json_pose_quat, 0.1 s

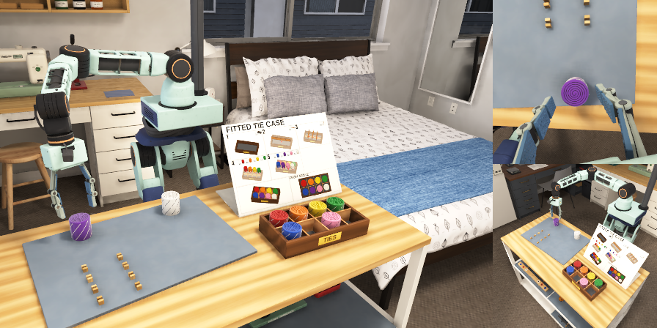R 417 -457 889, 13 5 -99, 28 -96 -1, 76. Base. Camera 1470 -558 1474, -77 48 -42, 51 86 4
{"arm": {"position": [0.417, -0.457, 0.889], "rotation": [0.013, -0.987, -0.142, -0.070], "gripper": 0.076}, "base": [0.000, 0.000, 0.000]}

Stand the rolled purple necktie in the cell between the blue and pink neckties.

{"arm": {"position": [0.417, -0.456, 0.885]}}
